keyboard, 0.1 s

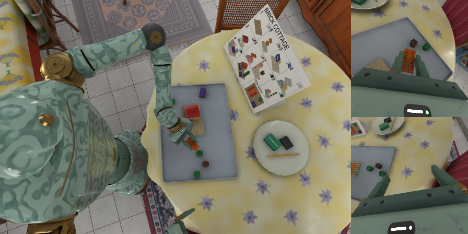R 93 874 -208, 70 64 30, 40 0 -92, 110. L 85 935 115, 58 63 -51, -65 -2 -76, 31. Base. Camera 1039, 1 97 25, 100 -1 0

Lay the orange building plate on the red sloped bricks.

L> r4 w15 q4 x29
